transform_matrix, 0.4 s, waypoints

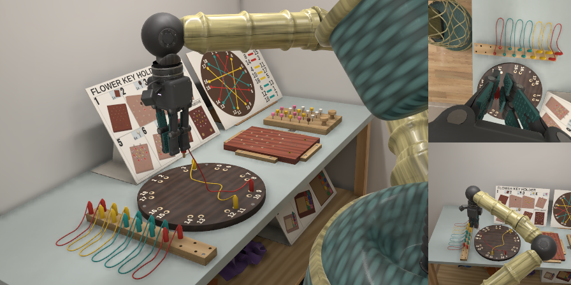R 626 -262 223, -1 0 -100, 98 -19 -1, 11. Camera -7 452 618, 55 -74 -39, -82 -57 -6
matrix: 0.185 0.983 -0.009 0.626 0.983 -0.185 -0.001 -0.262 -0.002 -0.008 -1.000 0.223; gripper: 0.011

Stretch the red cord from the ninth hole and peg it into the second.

matrix: 0.185 0.983 -0.004 0.742 0.983 -0.185 -0.004 -0.351 -0.005 -0.004 -1.000 0.226; gripper: 0.000
